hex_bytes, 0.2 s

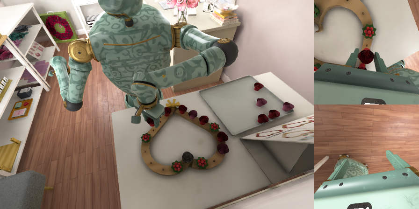R -658 700 808, -9 98 16, -50 -19 85, 110. L -55 520 339, 1 100 1, -79 0 62, 45. Base. Camera 1398, -5 77 64, 100 6 0

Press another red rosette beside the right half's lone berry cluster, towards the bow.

80080080080080080000081C82085A800800800B09800800800
